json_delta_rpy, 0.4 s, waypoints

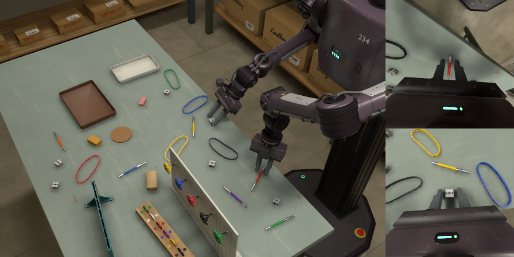R 390 -320 20, 63 -10 -77, -15 -99 0, 35. L 384 -26 17, 23 12 -97, -47 88 0, 23. Base. Camera 1055 618 1191, -36 -58 -73, -85 53 -1

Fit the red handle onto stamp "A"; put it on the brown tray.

{"right": {"position": {"x": -0.5, "y": 0.4, "z": -5.3}}, "left": {"position": {"x": -0.2, "y": 0.7, "z": -6.0}}, "base": {"forward": -0.1, "left": 0.1, "turn_left": 0.0}}
